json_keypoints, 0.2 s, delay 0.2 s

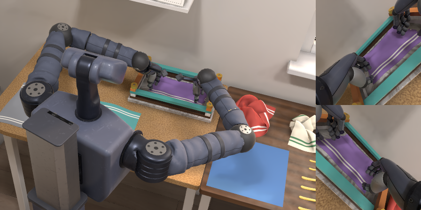R 641 -100 837, 2 1 -100, 88 47 2, 30, tips 15 24 124, 21 69 125, 4 70 125, -13 70 122, -27 72 109. L 593 83 837, 2 1 -100, -100 -4 -2, 20, tips 16 -31 123, 21 -65 125, 4 -66 125, -12 -68 122, -28 -70 109. Base. Camera -729 -630 2144, 65 33 -69, 52 -85 8
{"right": {"points": [639.4, -101.0, 956.7, 619.1, -112.1, 836.3, 663.5, -88.4, 837.1], "thumb": [15.1, 24.2, 124.3], "index": [20.8, 69.4, 125.3], "middle": [3.7, 69.8, 125.3], "ring": [-12.7, 70.1, 121.5], "little": [-27.4, 72.1, 109.3]}, "left": {"points": [591.1, 82.8, 957.0, 573.2, 82.6, 836.7, 612.7, 84.3, 837.4], "thumb": [15.6, -31.4, 123.1], "index": [21.1, -65.3, 124.6], "middle": [3.8, -66.5, 124.6], "ring": [-12.3, -67.9, 121.5], "little": [-27.9, -70.3, 109.0]}, "base": [0.0, 0.0, 0.000]}

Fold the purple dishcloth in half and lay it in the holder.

{"right": {"points": [635.5, -103.3, 943.9, 617.3, -114.2, 823.2, 661.7, -90.5, 824.8], "thumb": [15.0, 24.6, 124.3], "index": [20.8, 68.9, 125.5], "middle": [3.8, 69.1, 125.1], "ring": [-12.7, 69.9, 121.4], "little": [-27.5, 72.3, 109.4]}, "left": {"points": [586.9, 81.8, 943.7, 567.8, 81.5, 823.0, 613.7, 83.1, 824.5], "thumb": [15.3, -25.7, 124.3], "index": [21.1, -67.8, 125.8], "middle": [3.8, -67.7, 125.7], "ring": [-12.3, -68.3, 121.6], "little": [-27.7, -70.7, 108.7]}, "base": [0.1, 0.0, 0.000]}
